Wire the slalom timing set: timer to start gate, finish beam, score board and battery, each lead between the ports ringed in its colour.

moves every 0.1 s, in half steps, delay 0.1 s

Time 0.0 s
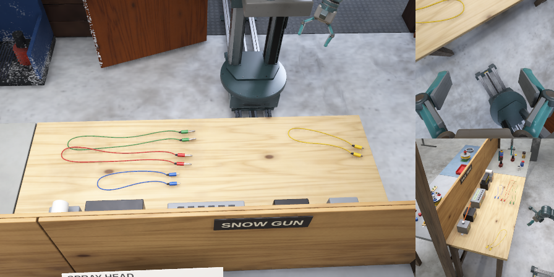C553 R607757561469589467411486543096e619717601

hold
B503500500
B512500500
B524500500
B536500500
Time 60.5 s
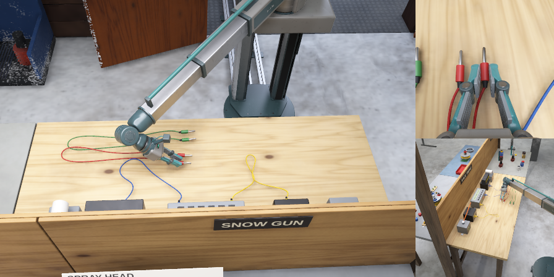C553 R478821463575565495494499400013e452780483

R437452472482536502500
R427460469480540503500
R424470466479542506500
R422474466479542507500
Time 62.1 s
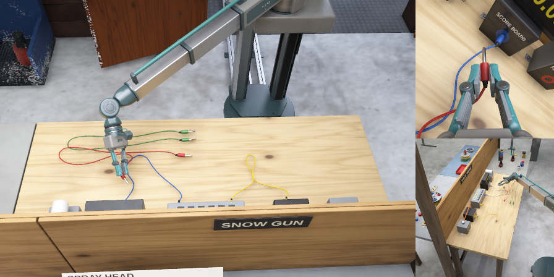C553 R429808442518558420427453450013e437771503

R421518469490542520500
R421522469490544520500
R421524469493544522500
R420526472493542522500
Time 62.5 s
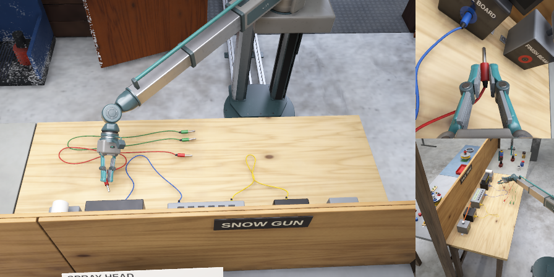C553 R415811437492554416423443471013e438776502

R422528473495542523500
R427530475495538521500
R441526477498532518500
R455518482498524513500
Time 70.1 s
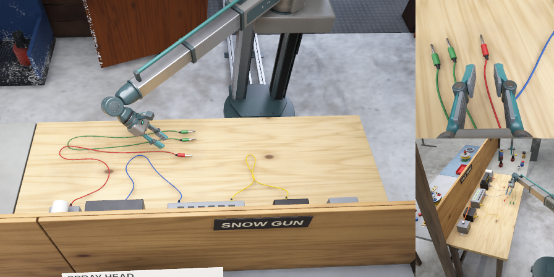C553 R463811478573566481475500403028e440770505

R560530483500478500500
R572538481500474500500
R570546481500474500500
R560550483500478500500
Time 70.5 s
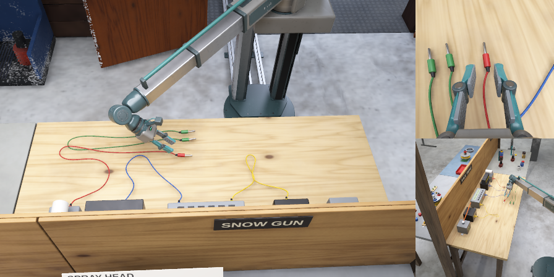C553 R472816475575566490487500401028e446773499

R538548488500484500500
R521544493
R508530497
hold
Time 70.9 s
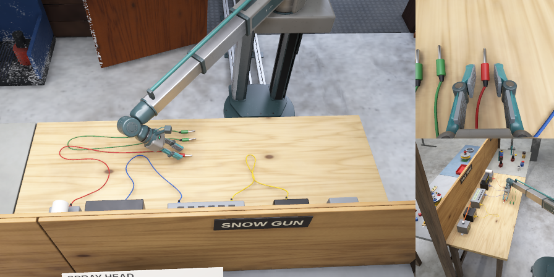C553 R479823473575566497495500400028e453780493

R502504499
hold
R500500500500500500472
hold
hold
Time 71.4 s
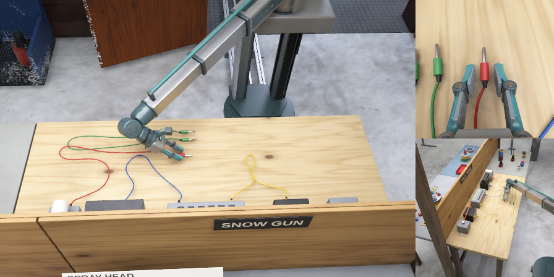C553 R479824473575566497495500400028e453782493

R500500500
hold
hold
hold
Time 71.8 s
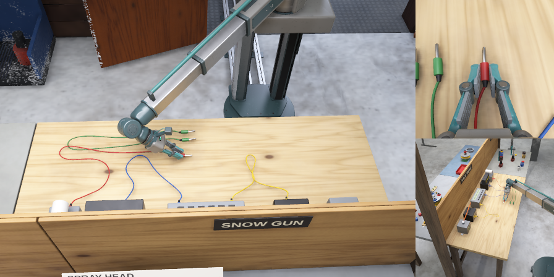C553 R479824473575566497495500400013e453782493

hold
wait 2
R501478497500502500500
R502456495498506501500
R505440483498518501500
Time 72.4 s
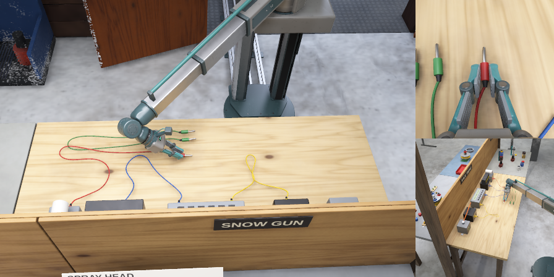C553 R479824473575565497495500400013e453782493

R509442473498532501500
R512454464498542501500
R515462459496548501500
R516470456496550501500
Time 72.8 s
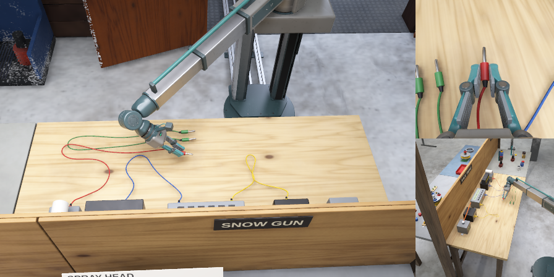C553 R480815470574566486481500402013e455773496

R515474454496550501500
R513478455496550501500
R514480457496550501500
R514484457496550501500
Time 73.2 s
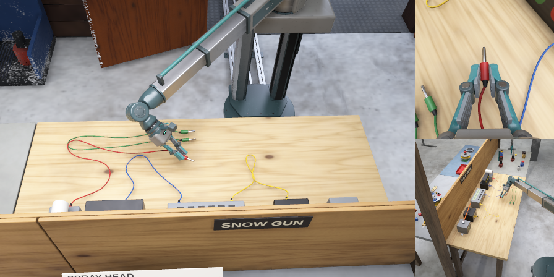C553 R482811463567566467458498409013e462769500

R514486457496550501500
R512490457496550501500
R512492457497550503500
R513494459497550503500
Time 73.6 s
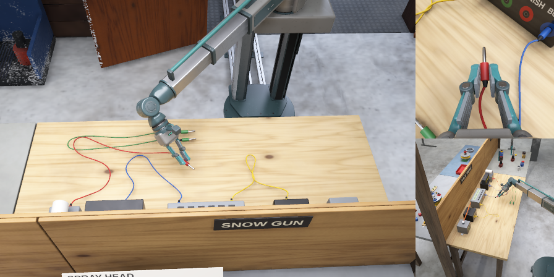C553 R485808455553566446432496427013e471767504

R514496457497550503500
R513500459497552503500
R512502457497550503500
R513504459498550505500
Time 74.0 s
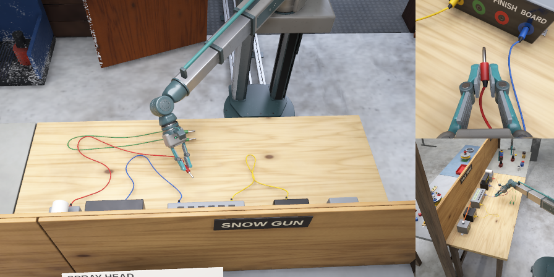C553 R487807448534566433414494450013e483766505

R511506460498550505500
R513510459499550504500
R512512462499546503500
R510510469499538503500
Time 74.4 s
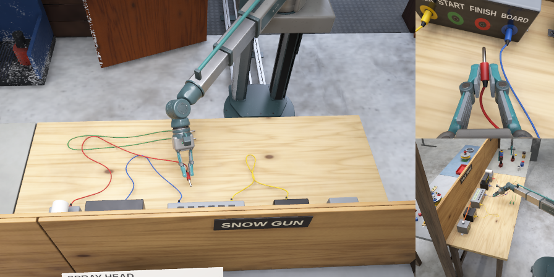C553 R489808442515566426404491473013e496767504

R506506476499530503500
R504502488
hold
hold
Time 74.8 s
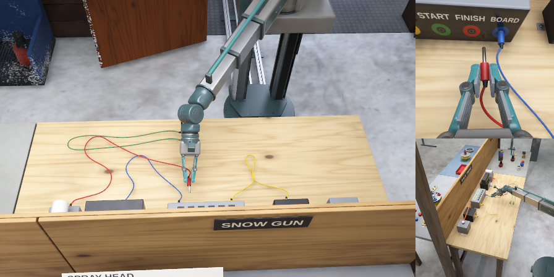C553 R490810437498565424401490494013e505768501

hold
R510512486
R520522474500502500500
R532534459
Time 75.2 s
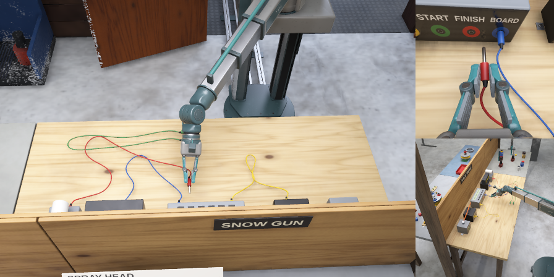C553 R490810437496565424401490496013e506768500

R536536453
R531530455
R519520459
R509510467
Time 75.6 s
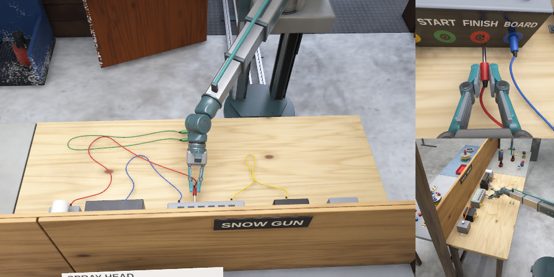C553 R496815429496565424401489497013e510773494

R505502473
R501500474
R501498474
R500500470
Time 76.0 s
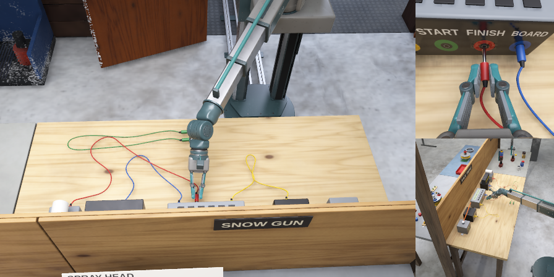C553 R497816424496565424401490496013e511774489

R502500470
R501500468
R502500463
R501500461
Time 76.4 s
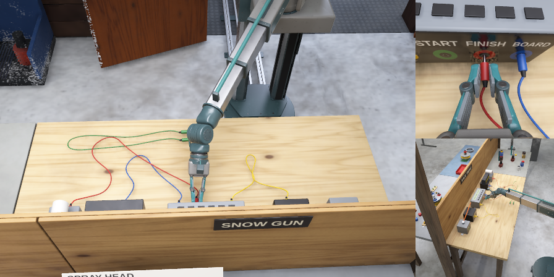C553 R497816420496566425401490496013e511774484

R500500460
R500502466
hold
R500502487
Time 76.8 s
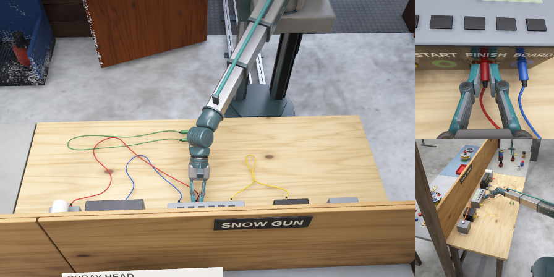C553 R497816417496567426401490496013e511774481

R499502496
R499502498
hold
hold
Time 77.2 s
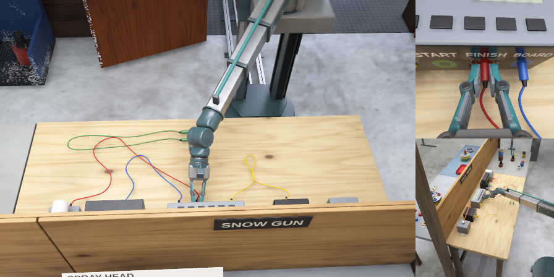C553 R497816417496566425401490496013e511774481

R500502500
R501502502
hold
hold
hold
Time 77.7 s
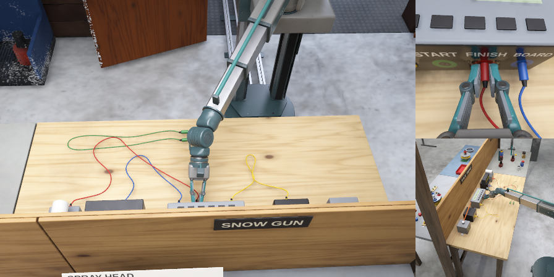C553 R497816417496565424401489496013e511774482

hold
R500500500500500500515
hold
hold
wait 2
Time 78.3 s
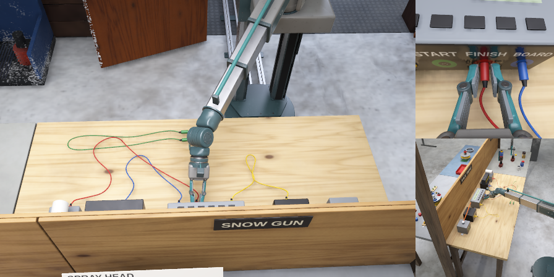C553 R497816417496565424401490496018e511774482

hold
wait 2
R502484510
R501468525500498500500
R494458549502488499500
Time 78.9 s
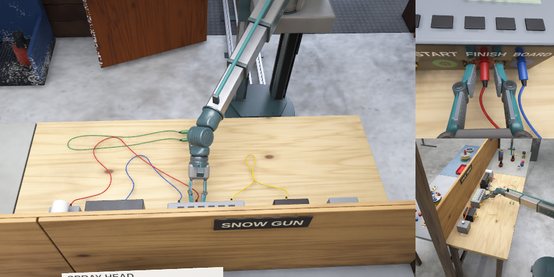C553 R497816417496565424401489496028e511774482

R485462569501476497500
R472472587503464497500
R464482594503456497500
R461488599503452497500
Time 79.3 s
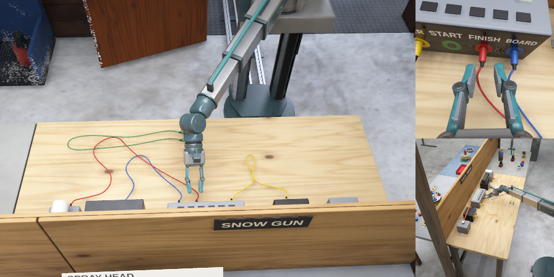C553 R495809429507566425402491483028e505768491

R461492599503450497500
R459494600505450496500
R459496600506450498500
R460496602506450498500
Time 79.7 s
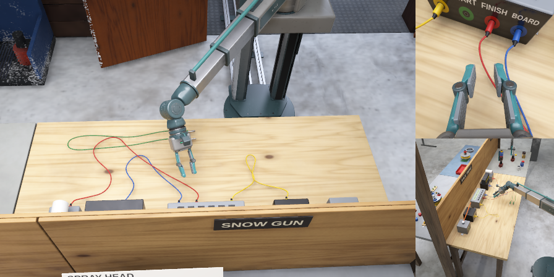C553 R488808445528567432410493456028e490766503

R460498602506448498500
R460498602506448498500
R457500600506450498500
R457502600506450500500
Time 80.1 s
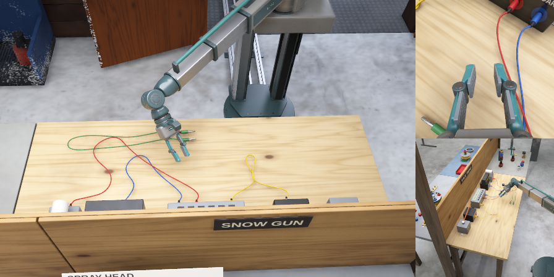C553 R482808462546569444426495432028e474765511

R458502602506450500500
R458504602506450500500
R458506602507450502500
R459506598507450502500
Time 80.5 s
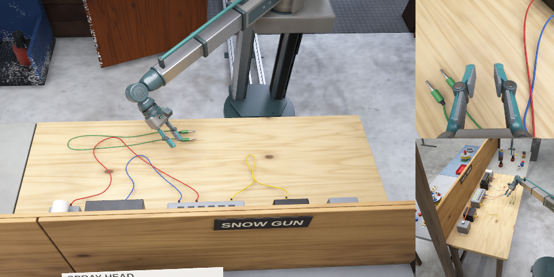C553 R476808477558570459445497416028e460764517

R459506593507452502500
R466506578504460501500
R475504560504470501500
R485504535503482501500
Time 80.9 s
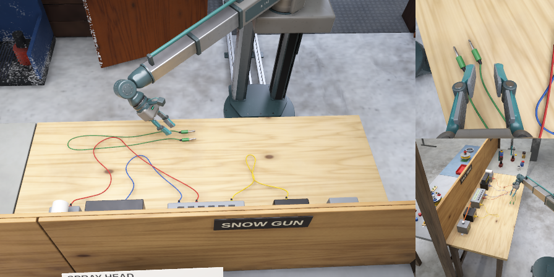C553 R469809492567571478469499405028e450765521

hold
R498502505
hold
R500500500
hold
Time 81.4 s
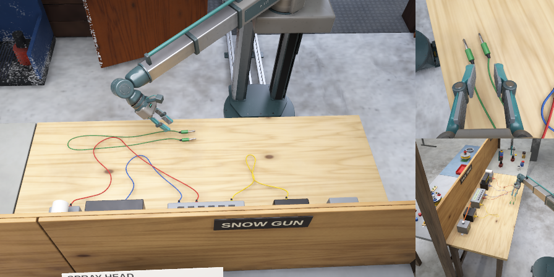C553 R467809497568572484477500403028e448765522

R506504498500496500500
R517510494500490500500
R530520489499480498500
R541526485501474497500
R549532482501468496500
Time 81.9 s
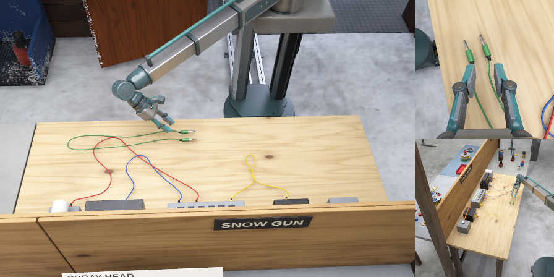C553 R469810496568572486480500402028e449766519

R551534484501466496500
R551538484501466496500
R546544486501470497500
R538546486499476498500
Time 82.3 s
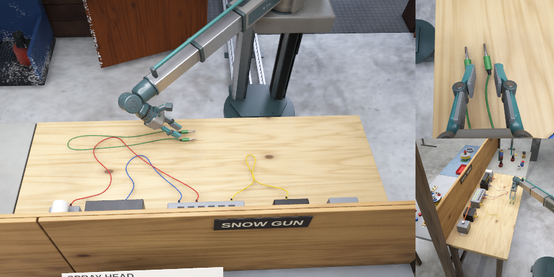C553 R477815494571570498498500400028e455772510

R523546492499484498500
R511536496
R504522499
hold
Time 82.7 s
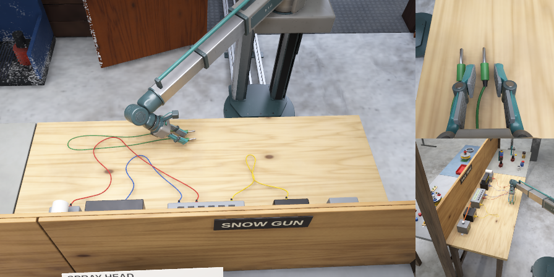C553 R482823492572569508511500401028e459779504

hold
R500500500501500502472
hold
R500500500
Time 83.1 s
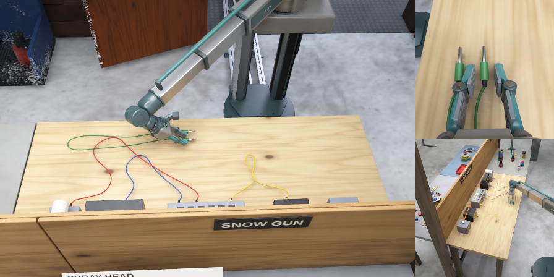C553 R483824492572569508511500401028e459780504

hold
hold
hold
hold
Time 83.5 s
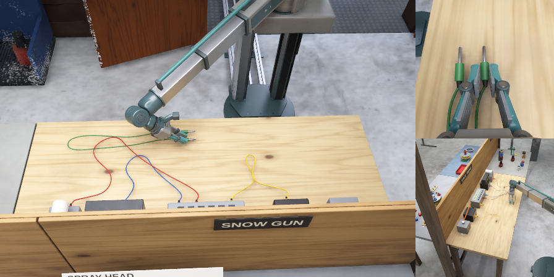C553 R483824492571570508511500401013e459779504

hold
R501478497500502500500
R502456493500506500500
R510440480497518499500
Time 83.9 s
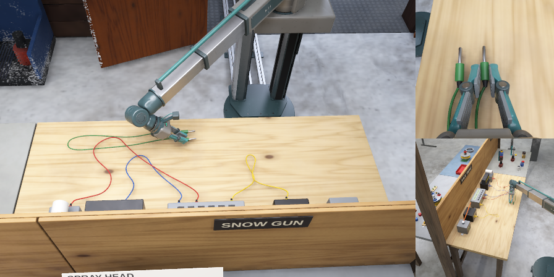C553 R483824491571570508511500401013e459779504

R519444463497532499500
R524456449497544499500
R526466442497548499500
R526472442496550499500
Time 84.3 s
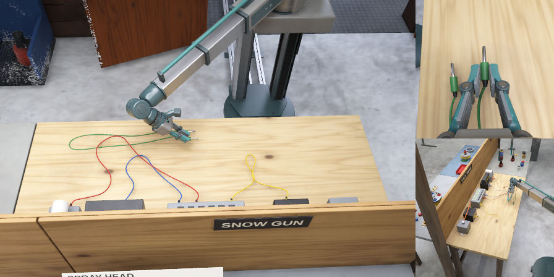C553 R485814485572570495493499400013e461771506

R526476442496550499500
R528480441496552499500
R528482441496552499500
R528484441496552501500
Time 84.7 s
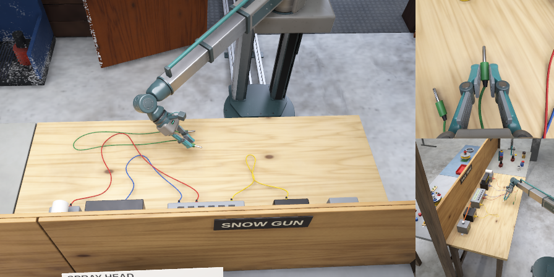C553 R489811477568569476469498405013e467767508

R526484442496550501500
R524486442496550501500
R524490442496550501500
R524492442496550501500
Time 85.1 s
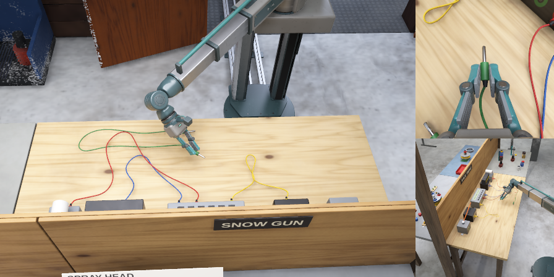C553 R493808467558569457443496418013e477765510

R526494442497550503500
R524494442497550503500
R524496442497552503500
R524500442497552503500
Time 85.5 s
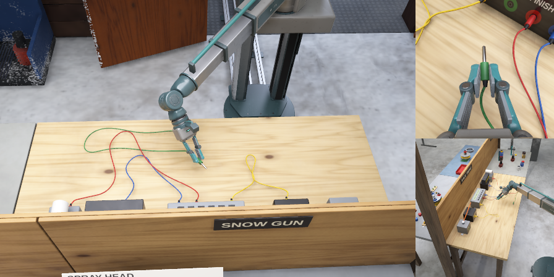C553 R498807456540569440420494440013e489764510

R524502442497552503500
R525504444497550503500
R525506444497550503500
R523508447499548503500
